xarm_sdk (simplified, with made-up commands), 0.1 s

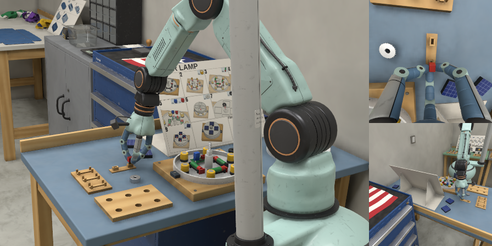R 511 73 31, 11 14 -98, 83 -56 2, 5, tips 0 -11 144, 13 10 147, -5 1 143. Base. Camera -664 842 655, 73 -60 -34, -62 -78 4
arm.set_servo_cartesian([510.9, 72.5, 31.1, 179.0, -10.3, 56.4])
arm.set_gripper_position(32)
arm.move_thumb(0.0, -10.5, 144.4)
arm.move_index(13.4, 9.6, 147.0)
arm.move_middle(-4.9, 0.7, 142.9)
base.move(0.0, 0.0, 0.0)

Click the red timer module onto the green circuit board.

arm.set_servo_cartesian([510.9, 72.5, 29.1, 179.1, -10.3, 56.3])
arm.set_gripper_position(0)
arm.move_thumb(-1.0, -3.1, 140.3)
arm.move_index(7.4, 2.6, 144.0)
arm.move_middle(-1.4, -3.3, 140.0)
base.move(-0.2, 0.1, 0.0)
